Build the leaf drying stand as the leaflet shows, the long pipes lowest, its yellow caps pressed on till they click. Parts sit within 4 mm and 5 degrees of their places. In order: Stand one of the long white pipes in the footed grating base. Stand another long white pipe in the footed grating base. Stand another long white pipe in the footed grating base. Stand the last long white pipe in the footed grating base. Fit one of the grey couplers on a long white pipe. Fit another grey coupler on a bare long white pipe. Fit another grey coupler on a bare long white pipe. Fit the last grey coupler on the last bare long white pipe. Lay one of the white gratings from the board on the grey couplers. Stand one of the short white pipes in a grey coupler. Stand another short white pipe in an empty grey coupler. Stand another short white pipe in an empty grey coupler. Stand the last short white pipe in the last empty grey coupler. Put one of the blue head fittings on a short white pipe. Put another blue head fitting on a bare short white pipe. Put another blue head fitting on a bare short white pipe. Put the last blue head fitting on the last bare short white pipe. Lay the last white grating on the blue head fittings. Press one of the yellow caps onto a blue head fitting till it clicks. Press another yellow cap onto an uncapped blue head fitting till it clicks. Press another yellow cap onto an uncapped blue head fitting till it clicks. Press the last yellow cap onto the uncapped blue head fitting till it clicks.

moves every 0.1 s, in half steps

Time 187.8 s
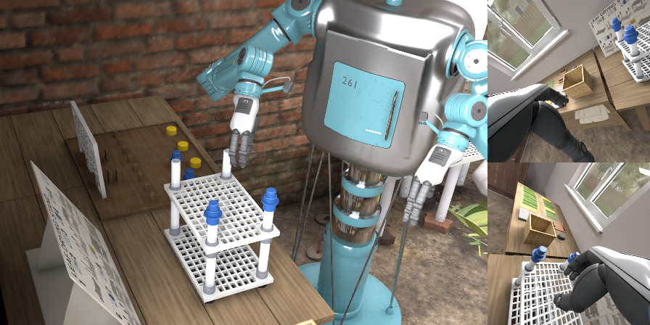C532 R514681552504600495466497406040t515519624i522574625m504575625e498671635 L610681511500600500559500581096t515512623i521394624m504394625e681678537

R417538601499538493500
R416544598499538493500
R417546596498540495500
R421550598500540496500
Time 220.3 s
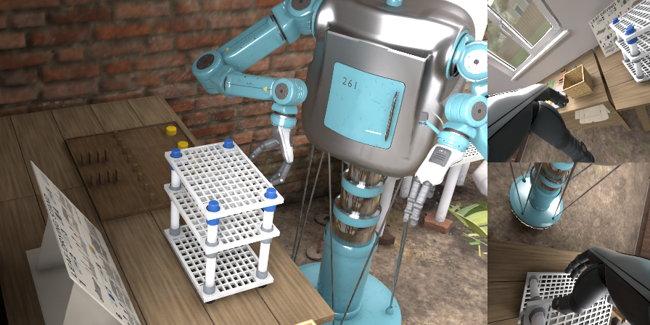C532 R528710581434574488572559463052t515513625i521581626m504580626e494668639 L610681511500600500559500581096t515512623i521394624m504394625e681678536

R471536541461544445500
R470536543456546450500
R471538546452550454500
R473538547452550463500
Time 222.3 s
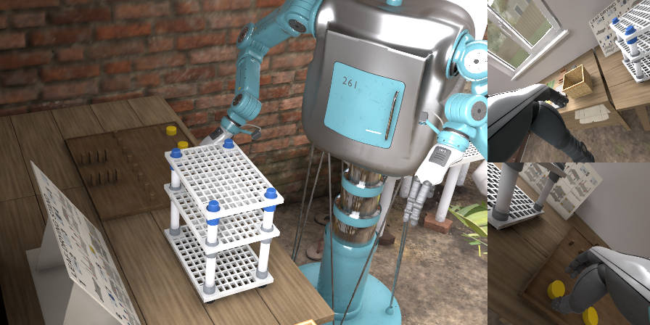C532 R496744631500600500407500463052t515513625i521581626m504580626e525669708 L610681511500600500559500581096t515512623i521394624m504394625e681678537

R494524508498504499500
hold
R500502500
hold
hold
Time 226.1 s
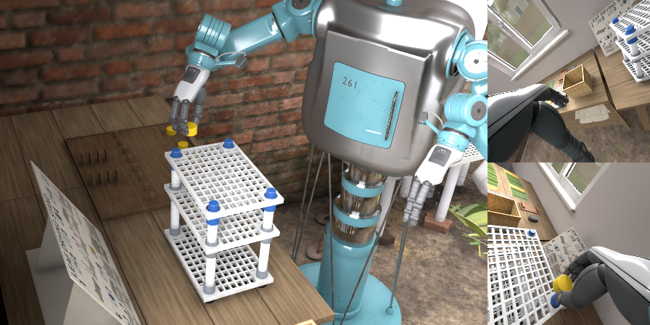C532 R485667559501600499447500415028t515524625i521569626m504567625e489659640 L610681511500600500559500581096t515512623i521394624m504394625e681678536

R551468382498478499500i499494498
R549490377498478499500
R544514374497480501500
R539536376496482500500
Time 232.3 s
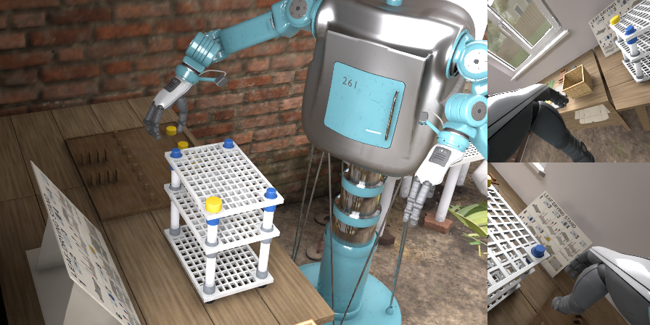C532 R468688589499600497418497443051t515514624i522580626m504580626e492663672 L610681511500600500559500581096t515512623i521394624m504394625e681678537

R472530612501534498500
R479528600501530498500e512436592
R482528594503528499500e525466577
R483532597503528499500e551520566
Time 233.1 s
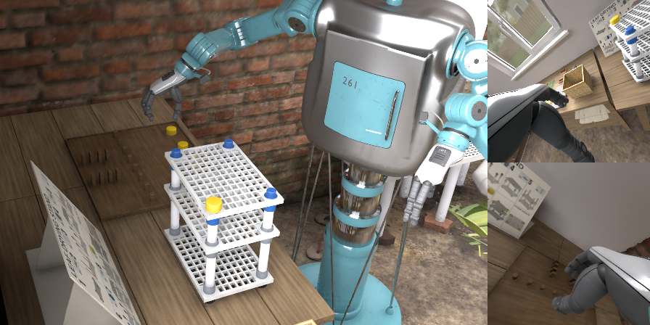C532 R461702636499600497401499487051t515514624i522580626m504580626e514663705 L610681511500600500559500581096t515512623i521394624m504394625e681678537

R491554629504536497500
R493556628503536499500e588520535
R495558624503536499500e581512531
R497558621503534499500e574510523
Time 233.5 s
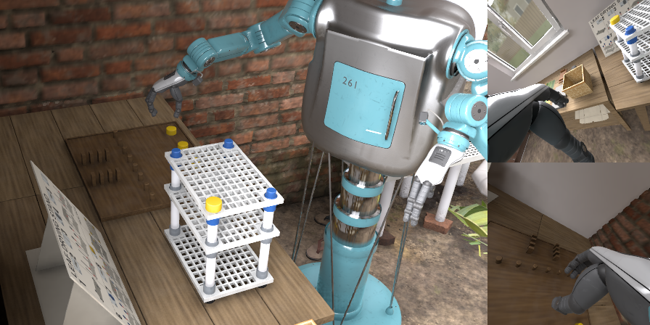C532 R459714662500600498401500513051t515514624i522580626m504580626e532667713 L610681511500600500559500581096t515512623i521394624m504394625e681678537

R498560619503532499500e569510516
R500564620503530499500e561510509
R501568618502528501500e551506507
R502572612500526500500e540510501
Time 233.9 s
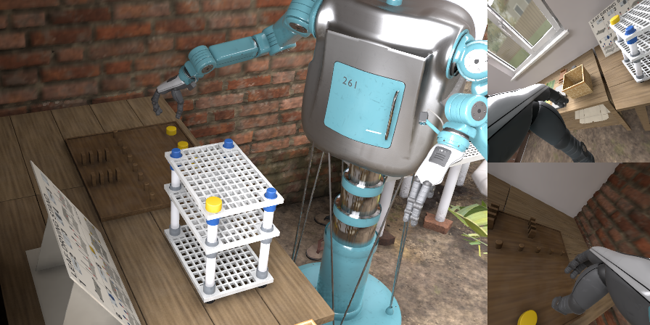C532 R460727687500600499406500534051t515514624i522580626m504580626e545669716 L610681511500600500559500581096t515512623i521394624m504394625e681678537

R503574606500524500500e531514494
R501576589500522500500e518520487
R500574568502516501500
R502560539502510501500
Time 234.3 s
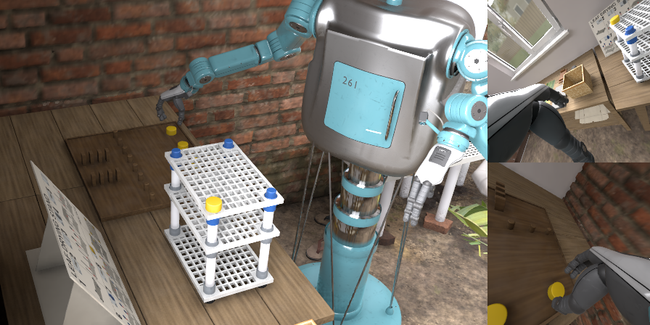C532 R460743705501600499411501546051t515514624i522580626m504580626e549672714 L610681511500600500559500581096t515512623i521394624m504394625e681678537

R501540516
R500518504
hold
hold
hold
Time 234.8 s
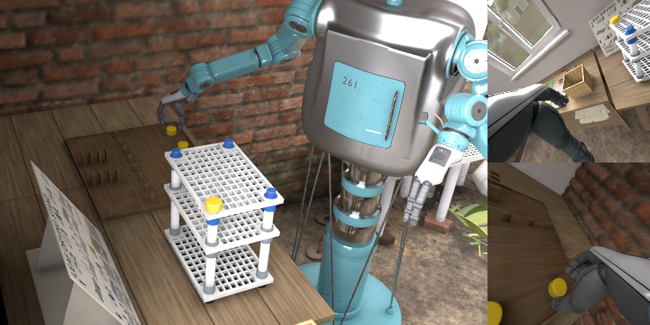C532 R460747706500600499412501547051t515514624i522580626m504580626e549675712 L610681511500600500559500581096t515512623i521394624m504394625e681678537

R500506500t500506500i499495500m501495500
R500512500
R500518500t500505500i500495500m500495500
R499520497t500504500i500494500m500495500
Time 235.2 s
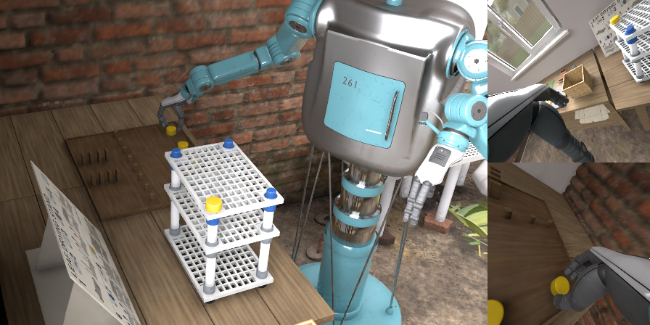C532 R460750706500600499412501547040t515519624i521575626m504574625e549676711 L610681511500600500559500581096t515512623i521394624m504394625e681678537

R499518497t500504500i500494500m500495500
R500512500t500504500i500494500m500495500
Rt500504500i500494500m500495500
R500502500t500504500i500494500m500495500
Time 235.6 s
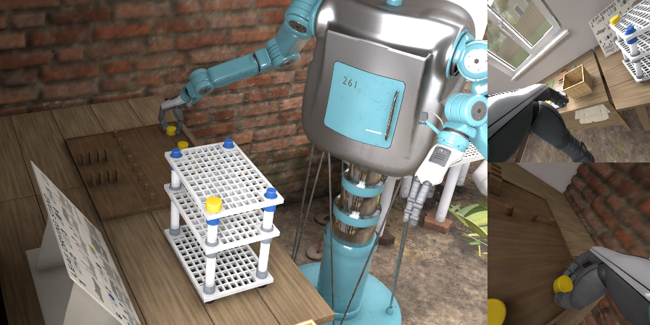C532 R460751706500600499412500547030t515522625i521568626m504568626e549677710 L610681511500600500559500581096t515512623i521394624m504394625e681678537

Rt500499500i500499500m500494500
Rm500494500
Rt500505499i500495499m500500499
Rt500511498i500493498m500500499
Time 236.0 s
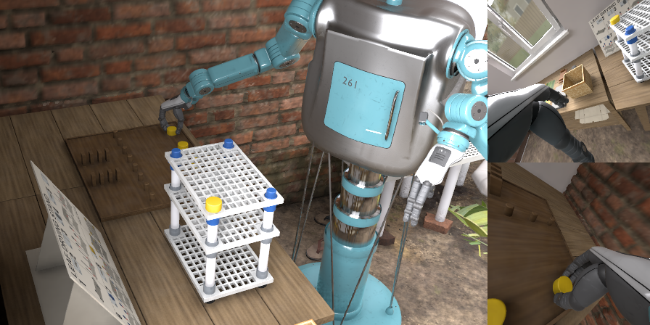C532 R460752705500600499412501547029t515521625i521566626m504565625e549677710 L610681511500600500559500581096t515512623i521394624m504394625e681678537

Rt500508499i500495499m500501499
R500492500t501508499
R500480500500498500500m500499500
R499460488500494500500i500494499
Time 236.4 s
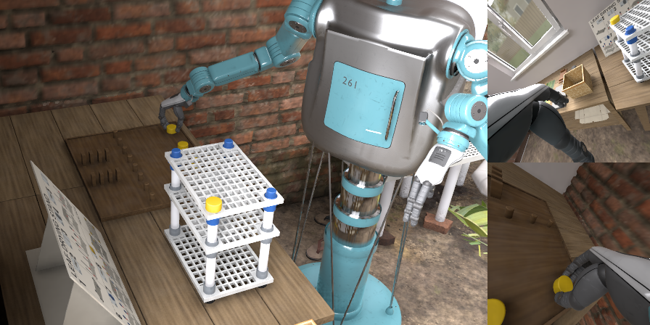C532 R460749705500600499411501546029t515523624i521567626m504566625e549676710 L610681511500600500559500581096t515512623i521394624m504394625e681678537

R501436469500490500500
R500420444500484500500m500498499e498468526
R503416418501480498500i499493498e488470523
R505418401499480497500t501509498e477480513
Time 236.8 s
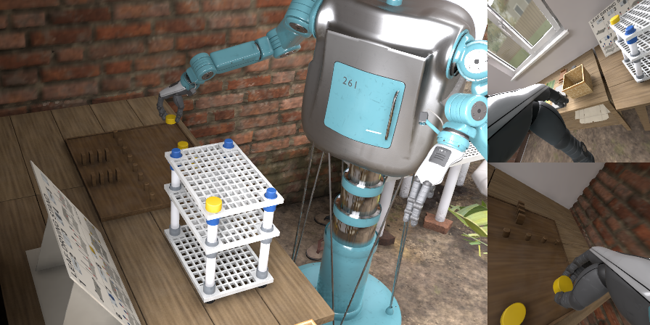C532 R461732692500600500406500535028t515523625i521567626m504566625e549671715 L610681511500600500559500581096t515512623i521394624m504394625e681678537

R507422393498480499500i499493498e470488505
R507426388498478499500
R509432385499476497500
R510436383501476498500
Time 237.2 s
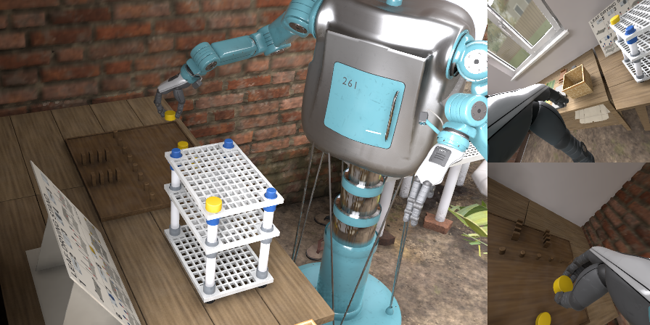C532 R462717668501600499402501520028t515523624i521567626m504566625e541669715 L610681511500600500559500581096t515512623i521394624m504394625e681678536

R513438382500476500500
R514440383498474499500e421490474
R517442382499472497500e412482469
R520444381499470497500e409480459
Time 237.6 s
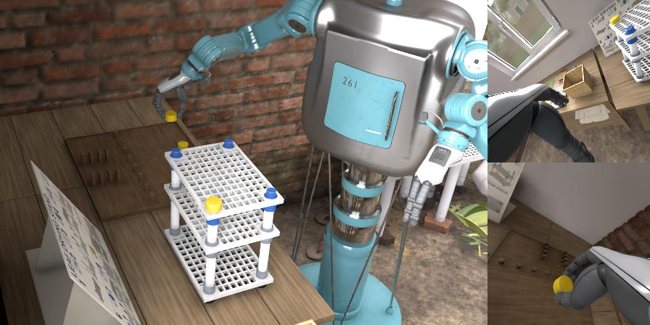C532 R465704643502600500400502500028t515523624i521567626m504566625e524667709 L610681511500600500559500581096t515512623i521394624m504394625e681678536

R523446379498468499500e407476449
R528450379498466499500e406470443
R534452380498462499500
R537456384498460499500
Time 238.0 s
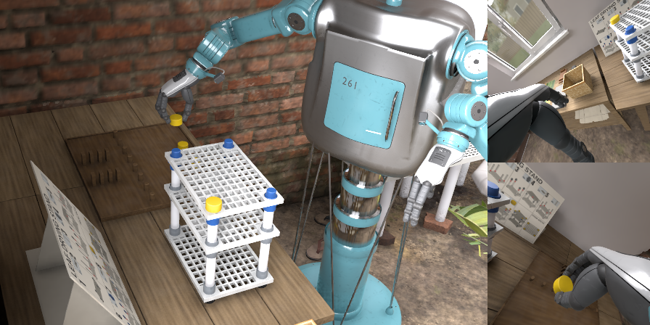C532 R471694617502600500403502475028t515523624i521567626m504566625e504661697 L610681511500600500559500581096t515512623i521394624m504394625e681678536

R540460390498460499500e441488419
R545462390499460497500
R552464385497456496500
R556466382496454498500
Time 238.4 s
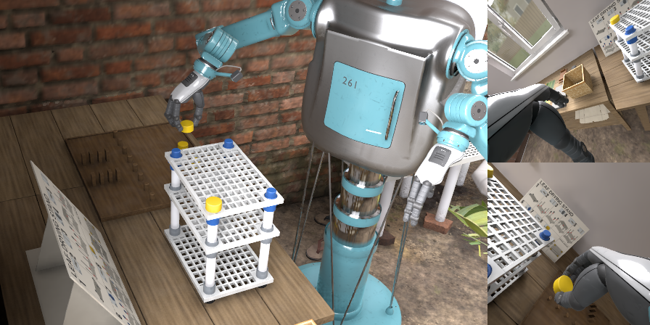C532 R481686594502600501415503447028t515523624i521567626m504566625e493662678 L610681511500600500559500581096t515512623i521394624m504394625e681678536

R562468383496452498500
R569468387498450499500
R573470392498450499500
R575472393496452498500
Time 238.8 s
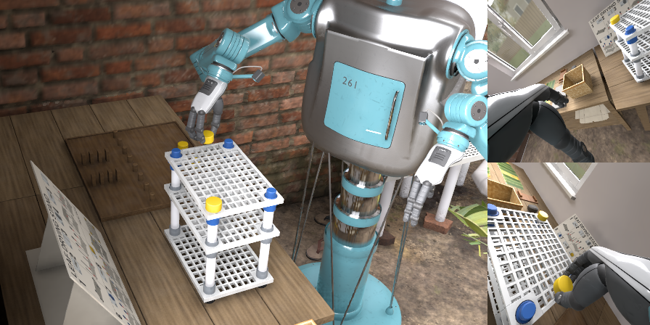C532 R495680570502600502440503420028t515523624i521567626m504566625e492667653 L610681511500600500559500581096t515512623i521394624m504394625e681678536

R579474394496454498500
R581476398498456499500
R585478400498458499500
R586484401498462499500
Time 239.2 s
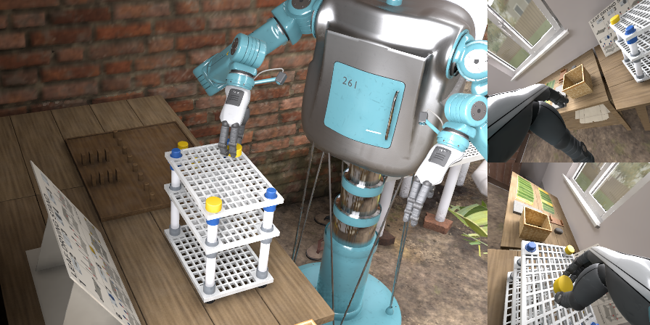C532 R513675548503600502468503405028t515523624i521567626m504566625e496666630 L610681511500600500559500581096t515512623i521394624m504394625e681678536

R588490402498464499500
R584502409498470499500
R574520424496476498500
R555532443496484498500
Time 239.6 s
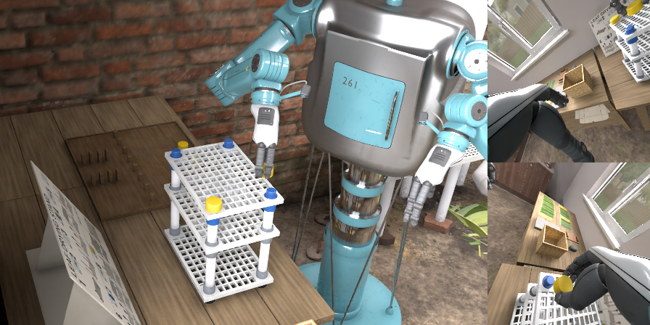C532 R529677530503600502488502401028t515523624i521567626m504566625e505663612 L610681511500600500559500581096t515512623i521394624m504394625e681678536

R530536468498492499500
R511530488
hold
R500504500
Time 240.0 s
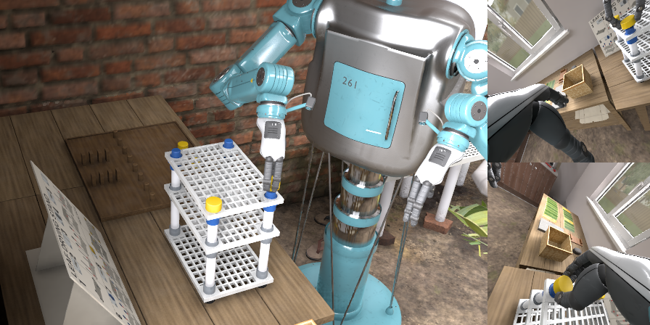C532 R532681527503600502490502401028t515523624i521567626m504566625e508665610 L610681511500600500559500581096t515512623i521394624m504394625e681678537

hold
hold
R499502502496500500500t501513497i500490497m500497499
R498506504488500498500t502521494i499485495m500494498
R498510504486500497500t503524493i499482494m500493498
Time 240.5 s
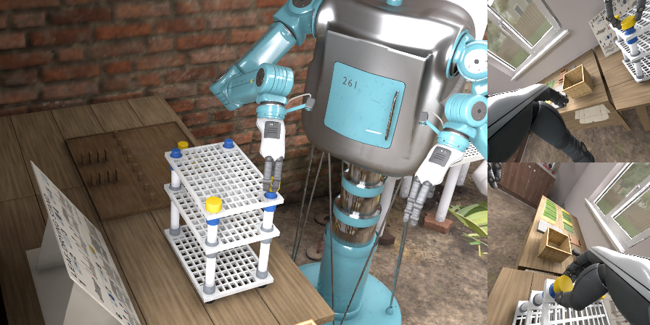C532 R532682527503600498490498401027t515524624i521566626m504565625e508667613 L610681511500600500559500581096t515512623i521394624m504394625e681678537

R498512504490500497500t503524493
R499512502
R502512501
R500510500
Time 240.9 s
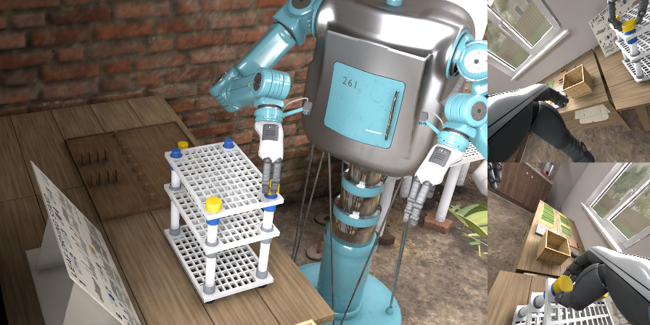C532 R532684528505600493490494401026t515524624i521566626m504565625e507670616 L610681511500600500559500581096t515512623i521394624m504394625e681678537

R500510500
R500512500
R500512500
R500512500
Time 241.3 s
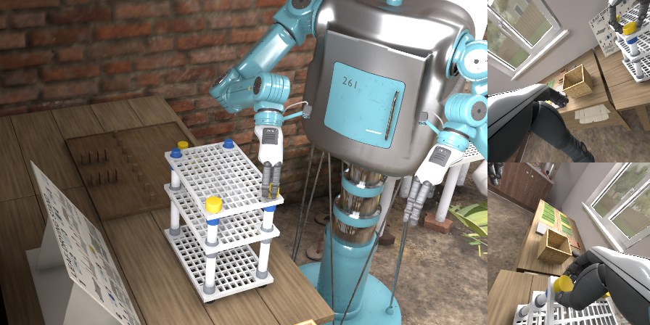C532 R532687528505600493490494401026t515524624i521566626m504565625e508671617 L610681511500600500559500581096t515512623i521394624m504394625e681678537

R500510500
R500514500
R500518500
R500520500502500501500
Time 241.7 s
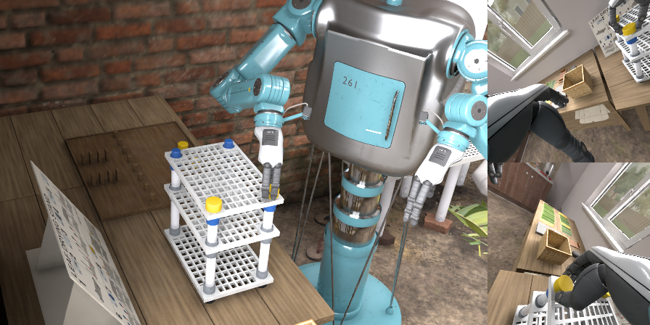C532 R532687527505600492490493401026t515524624i521566626m504565625e508671617 L610681512500600500559500581096t515512623i521394624m504394625e681678537

R499524502
R499528502
R498502499500500500500
hold
